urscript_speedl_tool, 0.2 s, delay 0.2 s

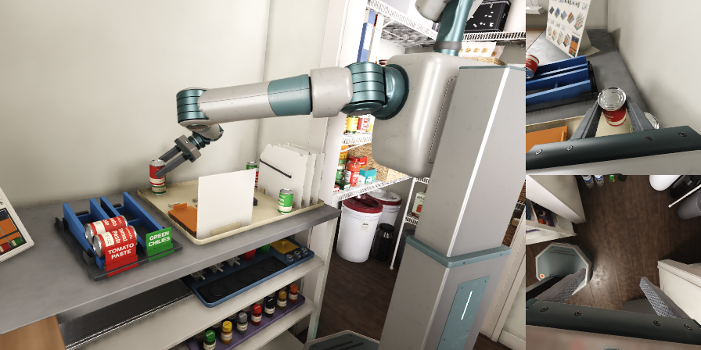R 835 324 1230, 0 100 0, 92 0 39, 128. L -365 341 1056, -72 59 -36, -56 -19 81, 53. Base. Camera 467, 3 29 96, 100 -10 0

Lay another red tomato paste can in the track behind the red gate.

speedl(in_tool([0.000, 0.000, 0.000, 0.00, 0.00, 0.00]), a=5) # right
rq_move(0) # right
speedl(in_tool([0.143, -0.027, 0.066, 0.12, -0.05, -1.31]), a=5) # left
rq_move(169) # left
set_base([0.000, 0.000, 0.00])
